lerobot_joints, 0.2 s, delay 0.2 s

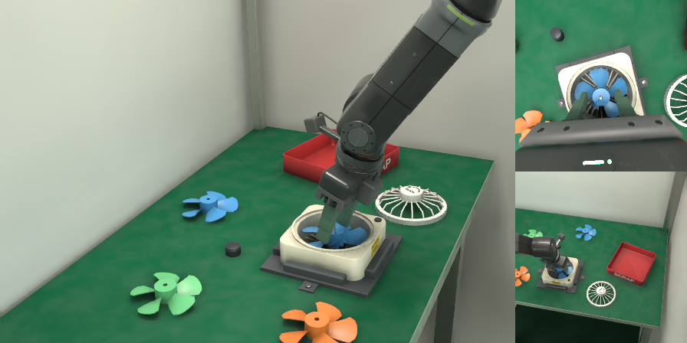R joints 0 38 106 -8 18 16, 528 -77 54, 29 -4 -96, -16 -99 0, 50. Torso joints 438. Camera 189 752 584, 45 -78 -43, -88 -47 -5
{"j1.pos": 0.4, "j2.pos": 38.5, "j3.pos": 106.3, "j4.pos": -7.9, "j5.pos": 18.3, "j6.pos": 16.3, "grip.pos": 45, "t1.pos": 437.7}

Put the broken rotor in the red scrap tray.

{"j1.pos": 0.4, "j2.pos": 38.6, "j3.pos": 106.3, "j4.pos": -7.9, "j5.pos": 18.2, "j6.pos": 16.3, "grip.pos": 23, "t1.pos": 437.7}
